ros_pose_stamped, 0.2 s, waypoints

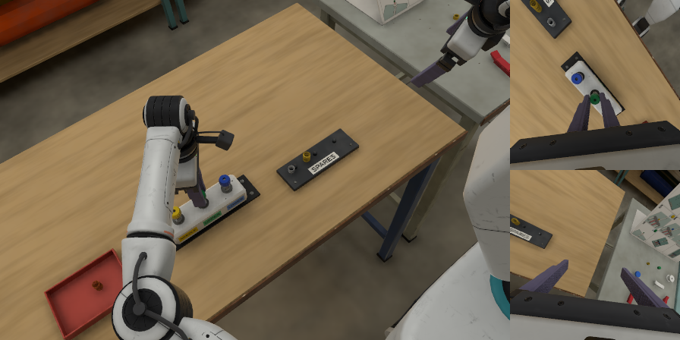R 465 -388 202, 44 -15 -88, 20 -94 26, 128. L 582 167 92, 0 0 -100, -83 56 0, 24. Base. Camera 126 289 860, 47 -27 -84, -61 -79 -9
right_pose: {position: {x: 0.4655, y: -0.3877, z: 0.2022}, orientation: {x: 0.962, y: 0.130, z: 0.216, w: 0.108}}
right_gripper: {position: 0.1280}
left_pose: {position: {x: 0.5825, y: 0.1673, z: 0.0920}, orientation: {x: -0.470, y: 0.882, z: 0.001, w: 0.001}}
left_gripper: {position: 0.0236}
base: {forward: 0.0000, left: 0.0000, turn_left: 0.000}

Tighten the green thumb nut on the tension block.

left_pose: {position: {x: 0.5827, y: 0.1663, z: 0.0920}, orientation: {x: -0.252, y: 0.968, z: 0.001, w: 0.001}}
left_gripper: {position: 0.0000}
